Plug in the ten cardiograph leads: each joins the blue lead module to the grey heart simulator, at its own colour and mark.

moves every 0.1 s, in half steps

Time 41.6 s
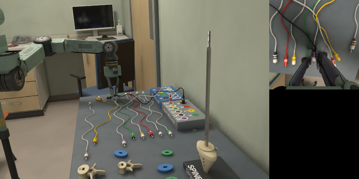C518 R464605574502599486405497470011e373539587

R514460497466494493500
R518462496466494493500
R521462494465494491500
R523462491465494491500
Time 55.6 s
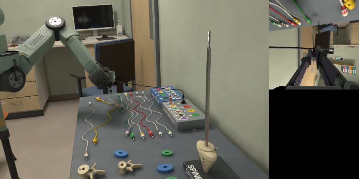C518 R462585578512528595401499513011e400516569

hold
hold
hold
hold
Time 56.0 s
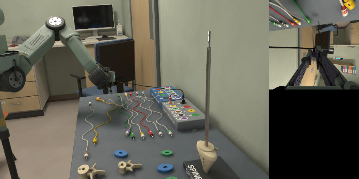C518 R462585578512528595401499513011e400516569

hold
hold
hold
R501500504486496501500
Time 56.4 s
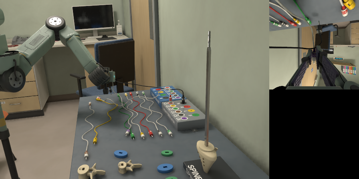C518 R462585578512529595401499513011e400516569

R500500508472492502500e462510526
R498498511467488500500e454526538
R498500511467488500500e459524531
R500500510467488500500
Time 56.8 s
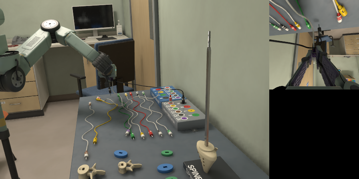C518 R461585580504552585400501504011e391519575

R500500508465490501500
R499500506465490501500
R499502506465488499500
R499502506467488500500
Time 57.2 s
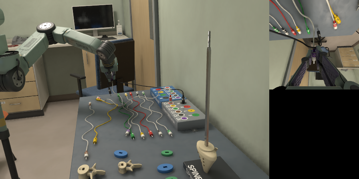C518 R461585581497572569400501495011e385522579

R499502506467490500500
R499502504467490500500
R499502504467490498500
R501502504467492496500
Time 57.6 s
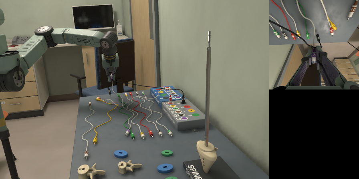C518 R461585582493587548401499488011e381526582

R499504506466494495500
R499506504464494493500e474522513
R501508504466492493500
R500510502466492493500
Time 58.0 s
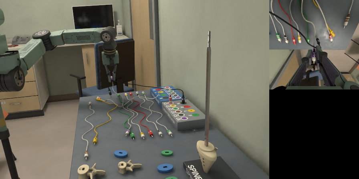C518 R461587583496597523402500482011e376531585

R500516500468494494500
R500534492476496495500
R502556481485498497500
R504566471
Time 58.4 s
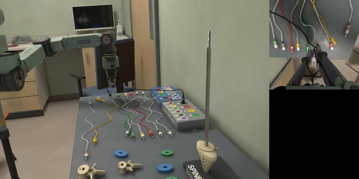C518 R462596580498600507402500480011e373540588

R507562464498500500500
R504546460
R501528465
R500512478
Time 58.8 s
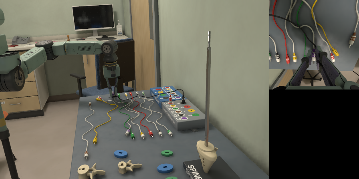C518 R462605573498600507402500480011e375544588

hold
hold
R500500500
hold
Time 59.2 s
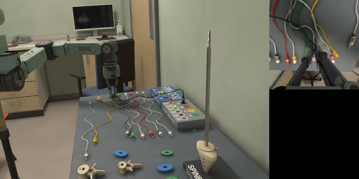C518 R462605572498600507402500480011e375545588

hold
hold
hold
hold
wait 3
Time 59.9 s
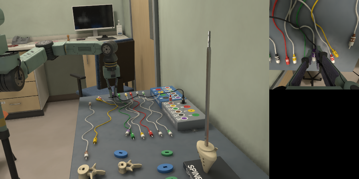C518 R462605572498600507402500480011e375545588

R502498518513500504500
R501498536527500505500
R500498543534500505500
R498498543534500507500
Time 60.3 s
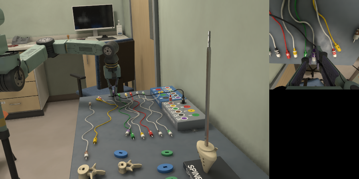C518 R463605578495597523402500480011e378540587

R499496545534500507500
R500496541530500506500
R501496524519500504500
hold
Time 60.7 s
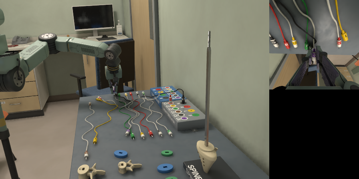C518 R463604586491590542402500479011e382535585

hold
hold
hold
R518492507
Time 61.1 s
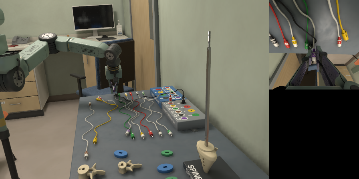C518 R463604587491590543402500479011e382535585

R538484515
R552476516496504499500
R556472515491506498500
R555468509483510497500
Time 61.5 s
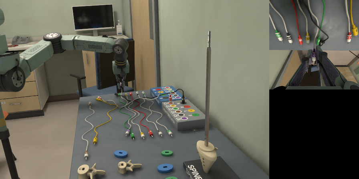C518 R474598590492592538402499482011e389535583

R551470502475514497500
R547470499471516496500
R540472498471516496500
R532474496471518496500
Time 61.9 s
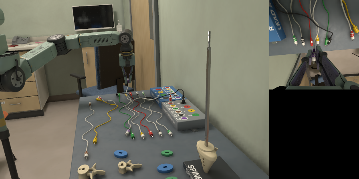C518 R484592590498599517400498495011e395537581

R524478495473516495500
R514486497483508497500
hold
hold
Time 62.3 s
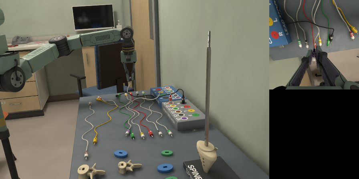C518 R486589589500600507400500500011e397539581

hold
R500500500
hold
R500494500493500497500
R500484502478496492500
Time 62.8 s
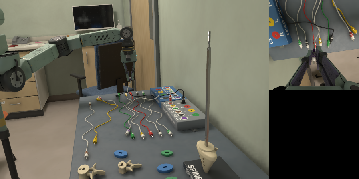C518 R487588589501600503400501500011e397539581

R500476502467494486500
R502474500466494484500
R504474499467494486500
R506474499467494486500
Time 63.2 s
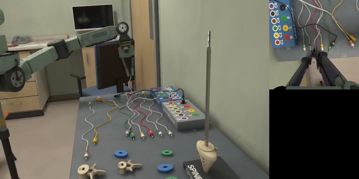C518 R487582589512597477401511493011e394543583

R507474496466494484500
R507474495466494484500
R509474494468496484500
R511474494468496484500
